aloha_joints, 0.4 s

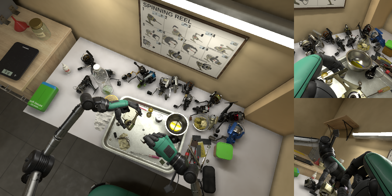R joints 38 44 -29 110 114 -36 -47, 517 -31 226, 22 77 -60, 33 52 79, 0, tips 18 35 107, 19 55 108, 7 44 66, -10 42 58, -22 41 53. L joints 59 30 -32 81 86 -73 17, 590 67 173, -35 -64 -68, -90 44 5, 81, tips 15 -1 124, 23 -96 125, 6 -98 125, -10 -43 56, -22 -42 51. Torso joints 199. Base. Camera 399 -78 1039, 34 12 -93, 35 -94 0
[1.026, 0.520, -0.551, 1.418, 1.495, -1.271, 0.296, 0.85, 0.015, -0.001, 0.124, 0.023, -0.096, 0.125, 0.006, -0.098, 0.125, -0.010, -0.043, 0.056, -0.022, -0.042, 0.051, 0.663, 0.760, -0.506, 1.927, 1.994, -0.633, -0.829, 0.00, 0.018, 0.035, 0.107, 0.019, 0.055, 0.108, 0.007, 0.044, 0.066, -0.010, 0.042, 0.058, -0.022, 0.041, 0.053, 0.199, 0.000, 0.000, 0.000]

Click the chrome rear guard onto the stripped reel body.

[1.027, 0.520, -0.552, 1.419, 1.495, -1.273, 0.297, 0.69, 0.018, -0.038, 0.120, 0.022, -0.075, 0.126, 0.006, -0.079, 0.124, -0.010, -0.043, 0.056, -0.021, -0.042, 0.050, 0.754, 0.680, -0.629, 1.897, 1.866, -0.576, -0.736, 0.00, 0.018, 0.039, 0.105, 0.020, 0.051, 0.106, 0.007, 0.044, 0.066, -0.011, 0.042, 0.058, -0.021, 0.040, 0.053, 0.199, 0.000, 0.000, 0.000]
